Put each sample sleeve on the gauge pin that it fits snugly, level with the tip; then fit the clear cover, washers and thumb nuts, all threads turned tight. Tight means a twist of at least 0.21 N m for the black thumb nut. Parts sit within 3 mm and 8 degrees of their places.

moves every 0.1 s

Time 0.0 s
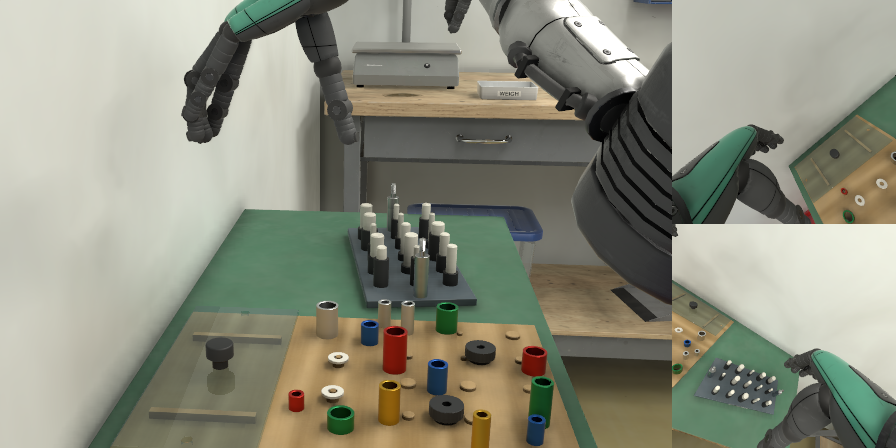C518 R551516503500600500402500518096t515488623i521606624m504606625r487607622l472604602e632526522 L486530405500600500598500482096t515512623i521394624m504394625r487393622l472396602e541521330

hold
B499497503
B497488510
R501500501 B494476520
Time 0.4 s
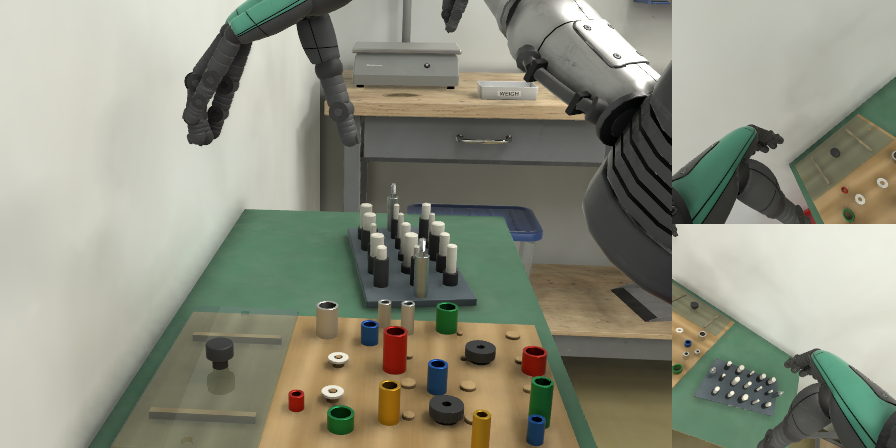C518 R550515503501600500401501516096t515488623i521606624m504606625r487607622l472604602e631526523 L487531404500600501599500484096t515512623i521394624m504394625r487393622l472396602e542521331

B491466528
B489460533
B489458535
B489460534
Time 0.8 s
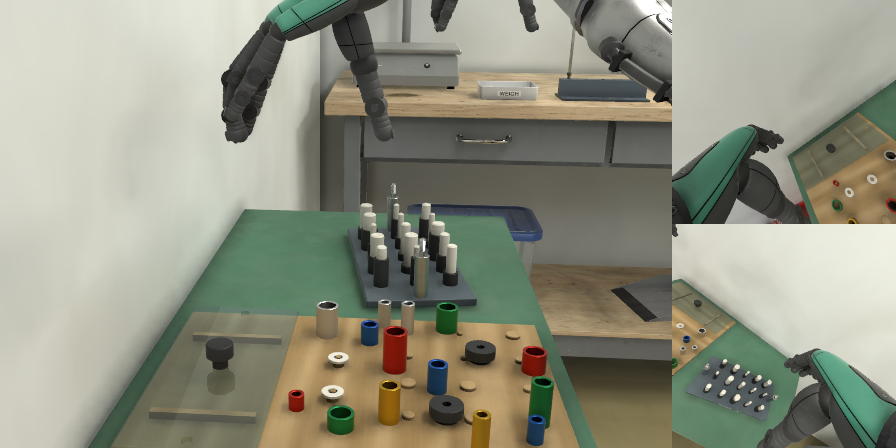C518 R547516512500600499400500506096t515488623i521606624m504606625r487607622l472604602e626526537 L494530406500600500600500494096t515512623i521394624m504394625r487393622l472396602e555521337

L499500498 B491465530
B493474522
B496485513
hold
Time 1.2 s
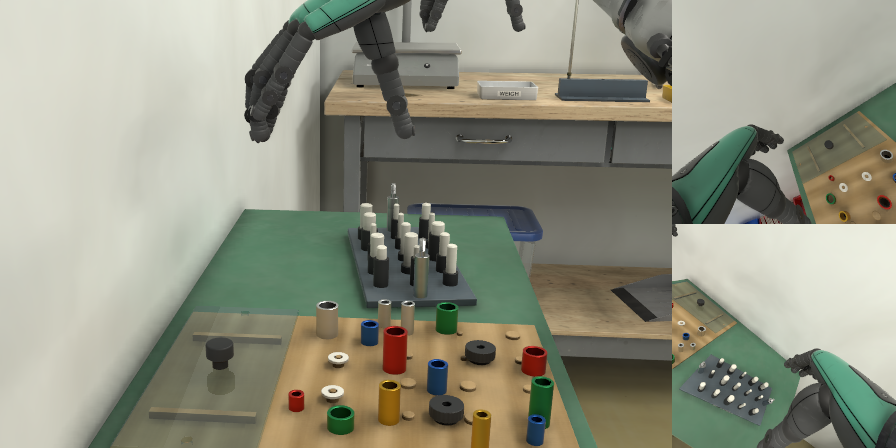C518 R545516516500600499400500500096t515488623i521606624m504606625r487607622l472604602e621526547 L498530408500600500600500500096t515512623i521394624m504394625r487393622l472396602e564521343

hold
hold
hold
hold
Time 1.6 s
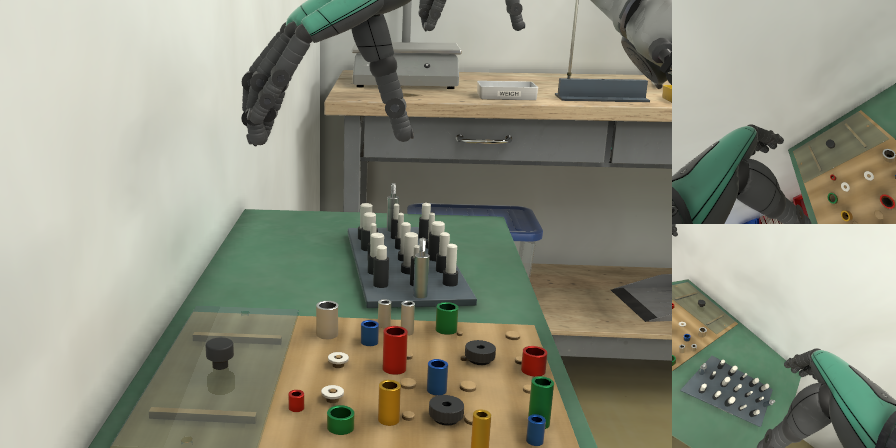C518 R544516514501600500400501500096t515488623i521606624m504606625r487607622l472604602e621526547 L497531406500600500600500500096t515512623i521394624m504394625r487393622l472396602e564521342

hold
Ri499500500m500495500r500499500
Ri497500500m500471496r500482501l500495503
Ri495500500m501447477r501452490l503467506
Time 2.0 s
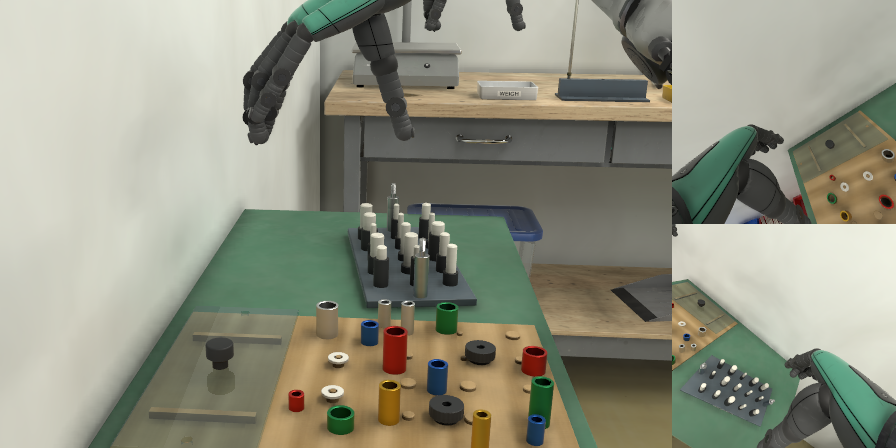C518 R544516515500600500400500500093t515488623i519606624m504587624r488595623l472601604e621526547 L498531406500600500600500500096t515512623i521394624m504394625r487393622l472396602e564521343

Ri495500500m502448460r502438461l507440489
Rm502469456r502456449l507443460
Rm501489471l502471455
Rr501498481
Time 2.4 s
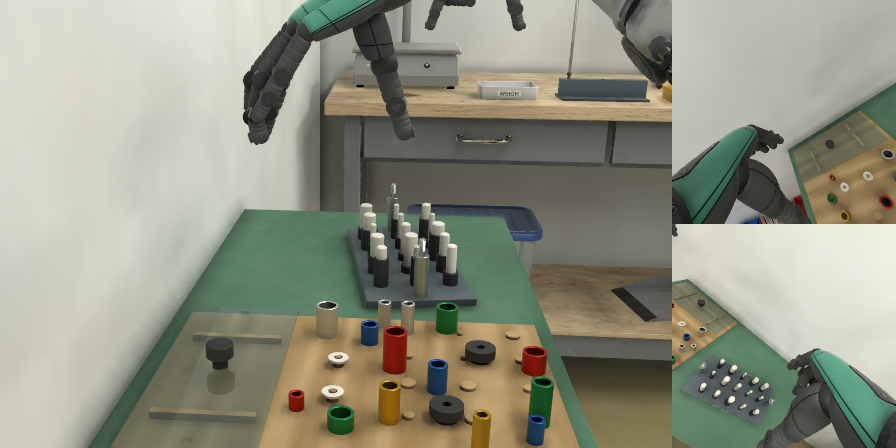C518 R544516515500600500400500500072t515488623i515605624m506544578r490540574l478538571e621526547 L498530407500600500600500500096t515512623i521394624m504394625r487393622l472396602e564521342

Rl500501489
Rr500500495l501500495
hold
hold
hold
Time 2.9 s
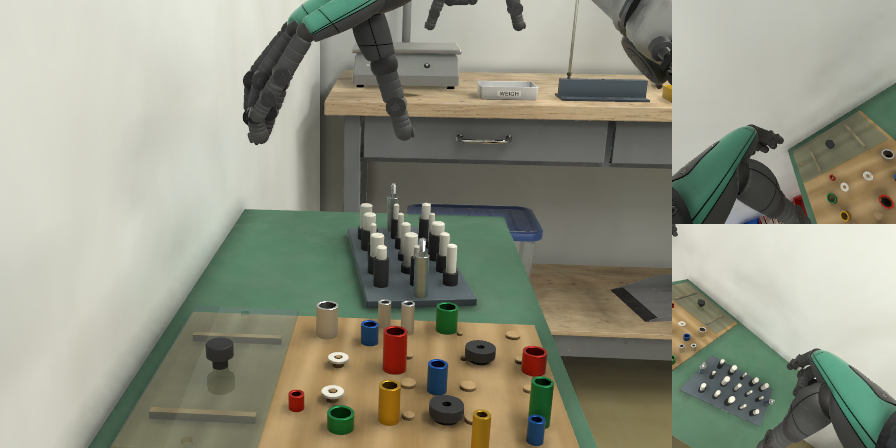C518 R544516515500600500400500500072t515488623i515605624m506543574r490540566l479539559e621526547 L498530406500600500600500500096t515512623i521394624m504394625r487393622l472396602e564521342

hold
R499505494500499500500t500501500i500496501 L505500493
R498513487500497500500t500506502i500488502 L511500484
R496522478500495500500t500512501i500483501 L519501473
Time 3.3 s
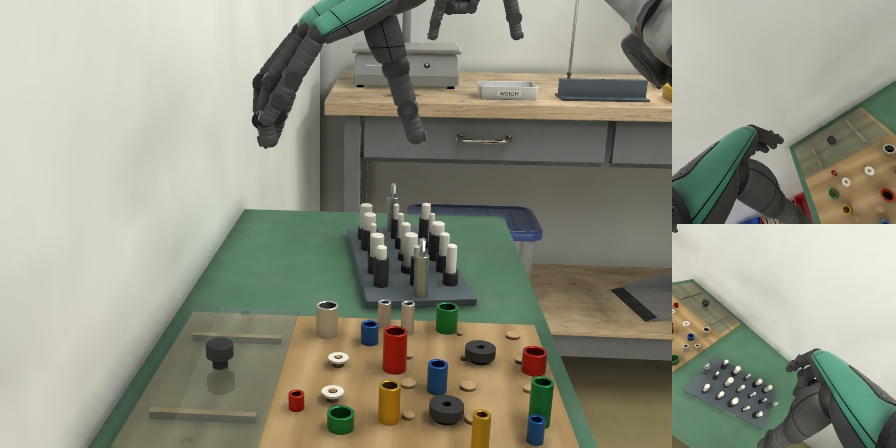C518 R544520511500600500400500497064t515491624i515597625m506543574r490540566l479539559e621526547 L501531402499600500600501500096t515512623i521394624m504394625r487393622l472396602e565522339

R494529470500492500500t500515501i500486501 L525501464
R493535464500490500500i500489500 L529501457
R493538461500488500500t500510500i500488500 L532501454
R493539461500487500500t500512500i500489500 L533501453e530507457
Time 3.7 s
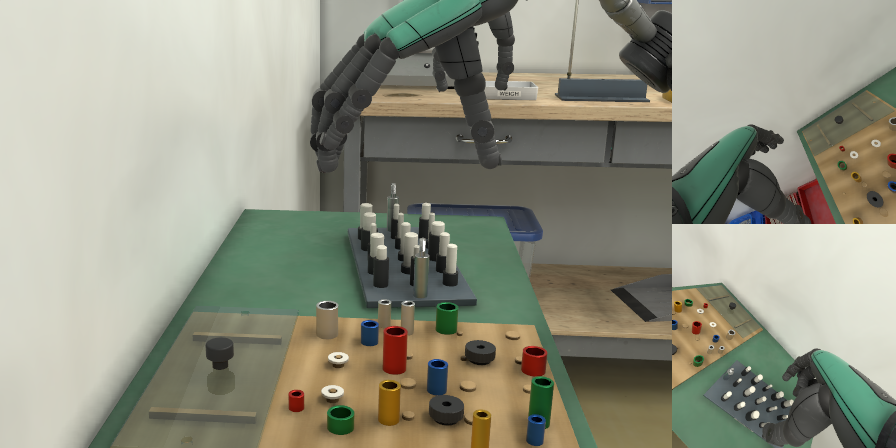C518 R541535496501600500402501482040t515507625i515580626m506543574r490540566l479539559e621529547 L514531384499600500600501500096t515512623i521394624m504394625r487393622l472396602e573527322

R492539461499486500500t500511500i500495500 L533501453
R492539461499486500500t500510500i500496500 L533501453
R492539461500485501500t500500499i500496500 L533501453
R493539461500485501500t500503499i501490498m500500498r500500498l500500499e487496496 L532501454
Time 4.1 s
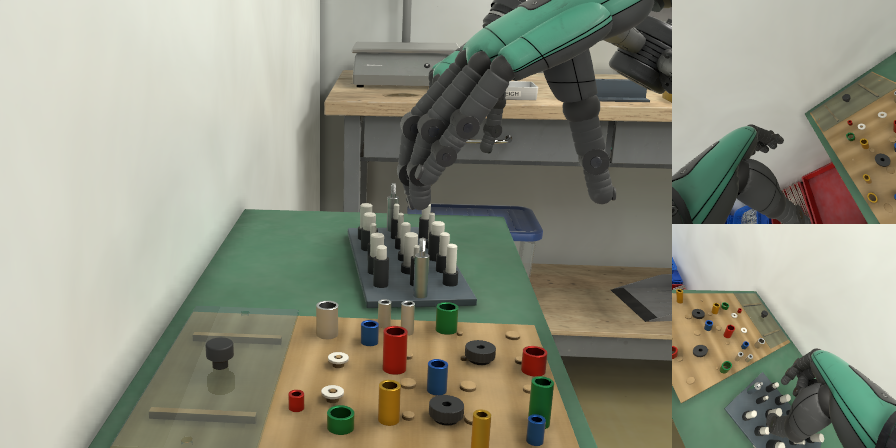C518 R538550481501600501407501464028t515517625i515575626m506543574r490540566l479539559e617530547 L526532367499600500600501500096t515512623i521394624m504394625r487393622l472396602e589530306

R493539461499486500500t500502500i500499500m501500500r500500501l501500500 L531501456
R492538462499487500500t500504500i500498500r500500501 L527500462499501499500
R492540462500487500500t500508499i500495499m500500498r500501498l500500499 L521500469
R492538464500489501500t500501500i500502500m500500501r500501500l500500501 L514500479
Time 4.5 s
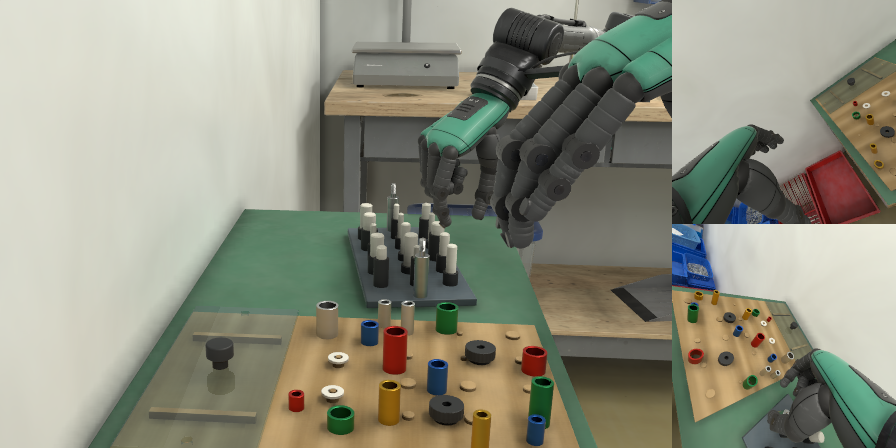C518 R534569463502600501417502445019t515522624i516568625m506543573r490541565l479539559e607528544 L539533349499600500600501499096t515512623i521394624m504394625r487393622l472396602e607533296

R492535467499491501500r500500501l500500501 L509501488
R494529475499493501500i499506501l500500501 L504500494
R496525484500496501500
R498520492e492500496
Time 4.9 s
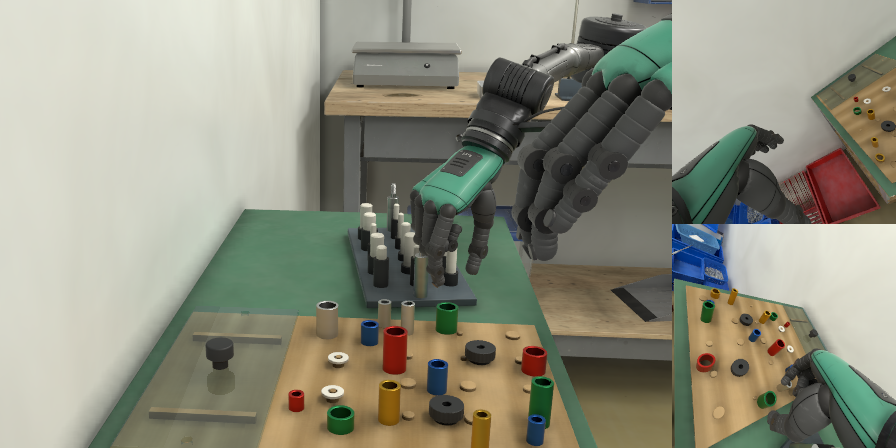C518 R532581453501600501422501438024t515520624i515574625m507543575r490540566l478539560e598529540 L540533347500600500600500499096t515512623i521394624m504394625r487393622l472396602e611533295

R499517497
R500512500
R501510501
hold
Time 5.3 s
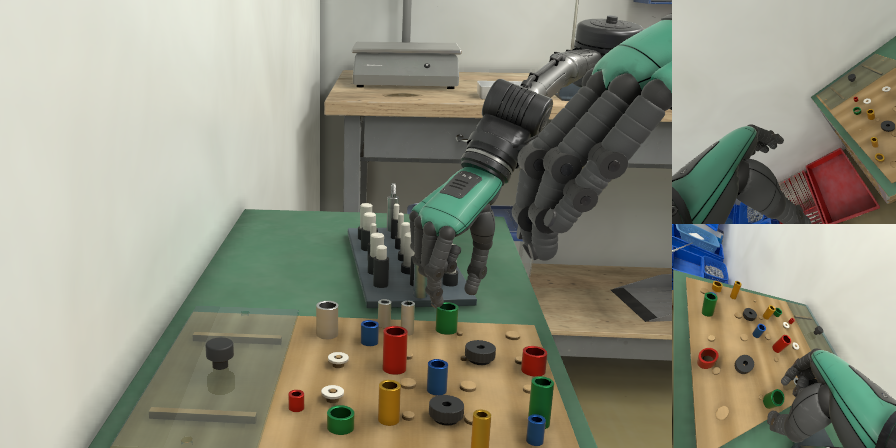C518 R532587453500600501422501438024t515519624i515574625m507543575r490540566l478539560e597529539 L540533347500600500600500499096t515512623i521394624m504394625r487393622l472396602e611533295

R500501500
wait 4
R500499499
hold
hold
hold
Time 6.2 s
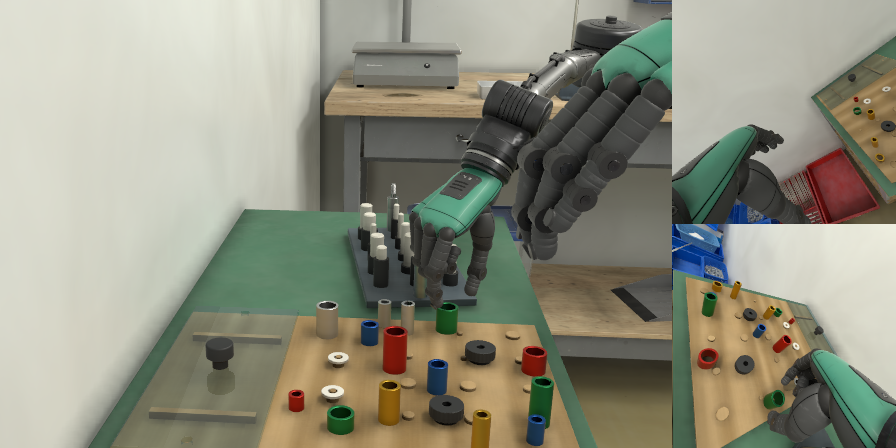C518 R532586453500600501421501438024t515519624i515574625m507543575r490540566l478539560e597529539 L540533347500600500600500499096t515512623i521394624m504394625r487393622l472396602e611533295

R498506502t500505500i500494500
R496512503
R497512502t500505500i500494500 L500499500
R499509500t500504500i500494500
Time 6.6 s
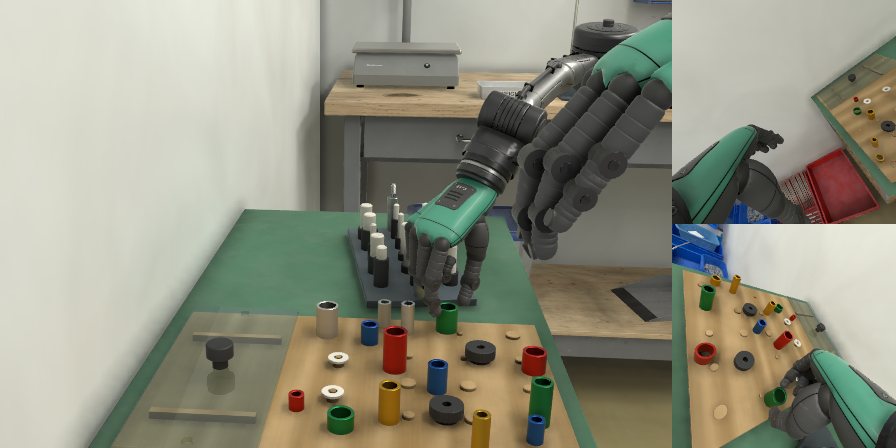C518 R531590453500600501421501438017t515524624i515569626m507543575r490540566l478539560e596531539 L540533347500600500600500499096t515512623i521394624m504394625r487393622l472396602e611533295

R500505500t500503500i500494500
Rt500503500i501494500
Rt500504500i501494500
Rt500501500i501497499
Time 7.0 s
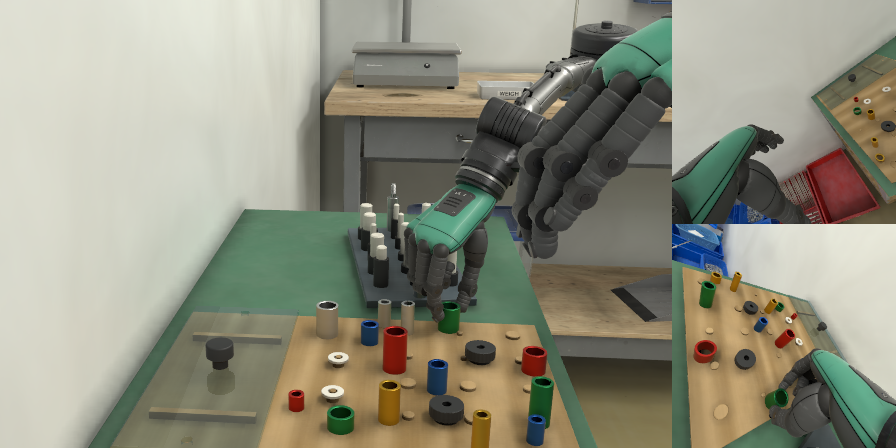C518 R531591453500600501421500438012t515526624i515564626m507543575r490540566l478539560e596531539 L540533347500600500600500499096t515512623i521394624m504394625r487393622l472396602e611533295

Rt500507498i501492497m500500498r500500498l501500499
R500500500501499500500t501513497i502488496m500500497r500500497l501500497
Rt501515496i501487496m500500497
R500499500500500500500t501515496i501487496m500500497r500500497l501500497
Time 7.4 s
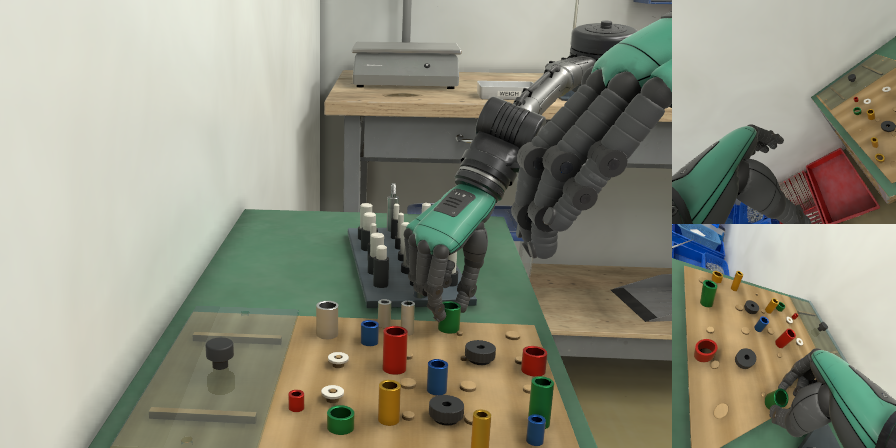C518 R531592453500600502422501437010t515527624i516562625m507543572r490540564l479539557e596531539 L540533347500600500600500499096t515512623i521394624m504394625r487393622l472396602e611533295

Ri502486496m500500497r500500497l501500497
R501496500m500500497
R500493501m500500497r500500497l500500498
R497485506
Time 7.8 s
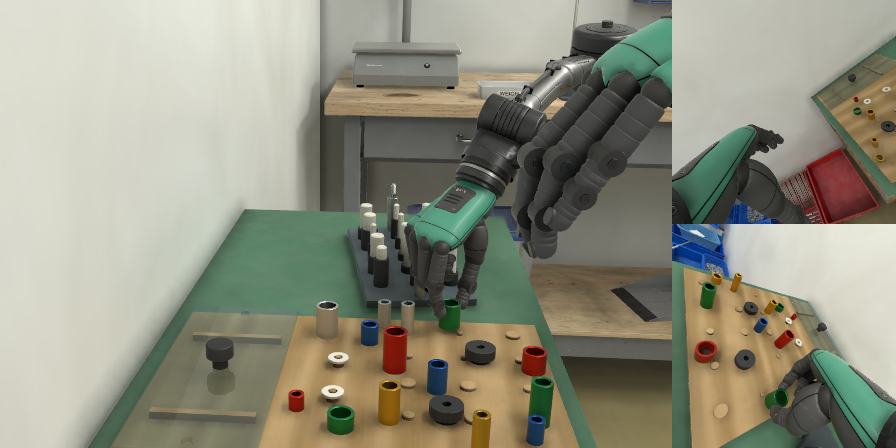C518 R531590454500600501422501438010t515528624i516562626m507543569r490540561l479539555e596531539 L540533347500600500600500499096t515512623i521394624m504394625r487393622l472396602e611533295

R494476512m500500497r500501497l500500498
R491468520
R489464527500499500500t502514496m500500497r500501498l500501498
R486464532
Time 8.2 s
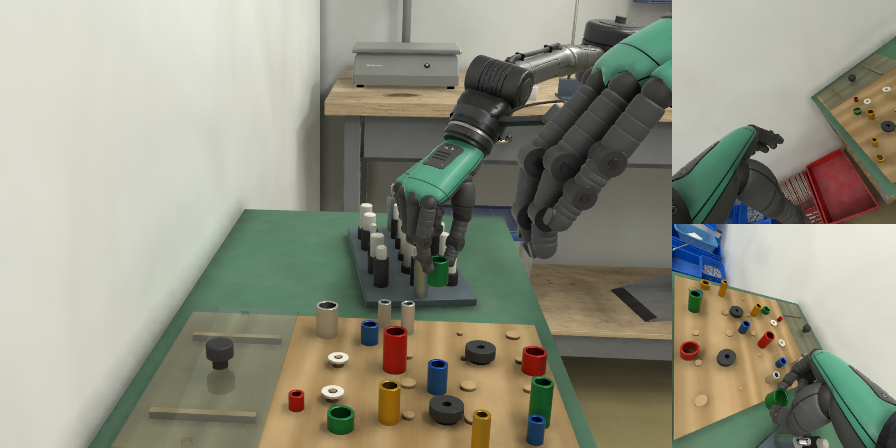C518 R527578461500600501422501437010t515528624i516562626m507543565r490541558l479540552e601529541 L540533347500600500600500499096t515512623i521394624m504394625r487393622l472396602e611533295

R484469536501498500500e511495505
R483479540m500501498r499501499l500501499
R482490543500498500500
R481501545500498499500
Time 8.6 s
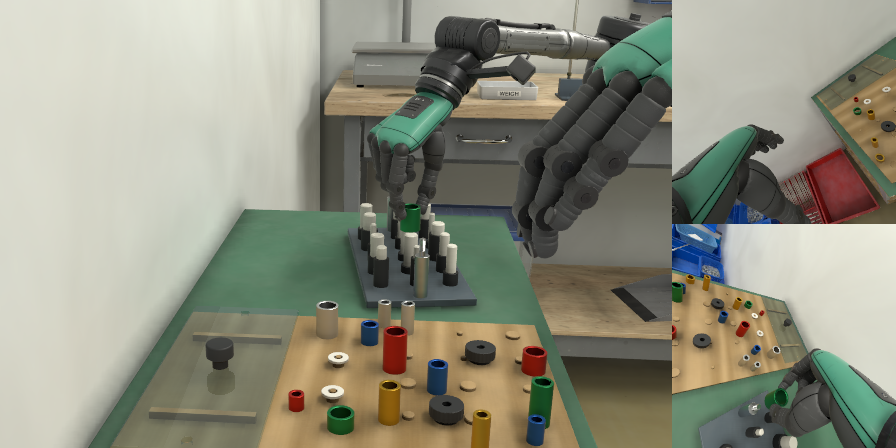C518 R520568478500600501424500435010t516528624i516562626m507544563r490542557l478541551e605529543 L540533347500600500600500499096t515512623i521394624m504394625r487393622l472396602e612532295

R481508543r500502499l500501500 L500500500
R485512536501499500500
R489513527
R493510517
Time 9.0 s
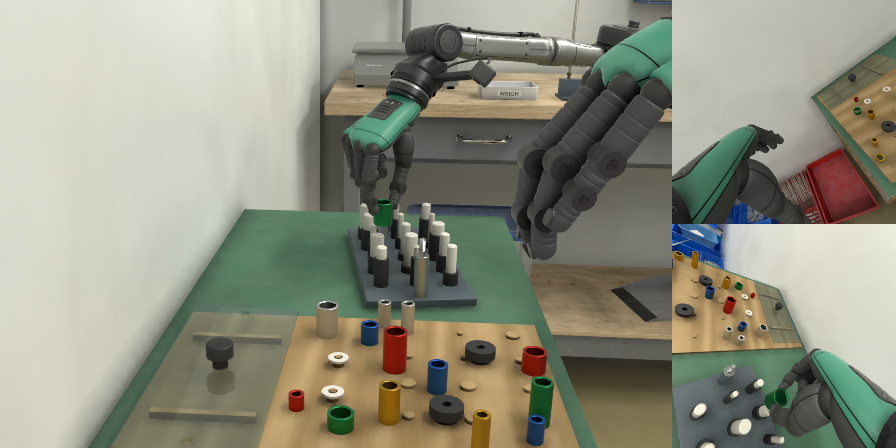C518 R513572493501600501425501433010t516528624i516562626m507544563r490543556l478542551e606532544 L540533347500600500600500499096t515512623i521394624m504394625r487393622l472396602e612533295

R496507510
R499504504
R500501501
R500500500500499500500
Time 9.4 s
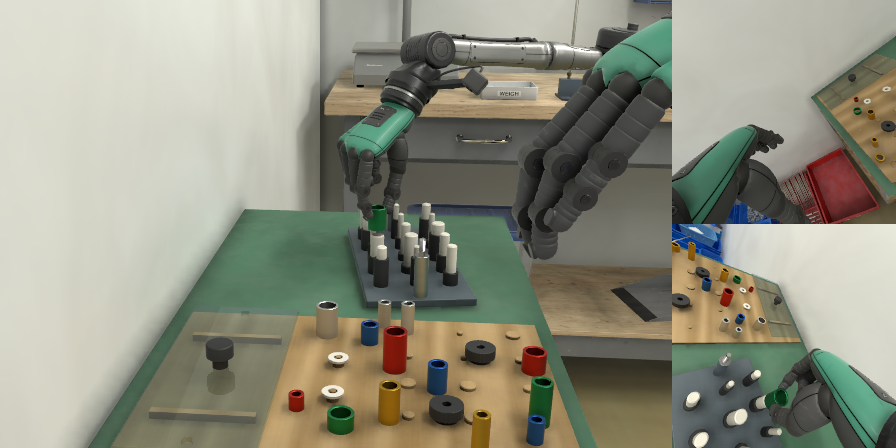C518 R512575496500600501425501434010t516528624i516562626m507544563r490543556l478542551e606532544 L540533347500600500600500499096t515512623i521394624m504394625r487393622l472396602e612533295

hold
hold
R501502499499500500500
R501505499498500499500
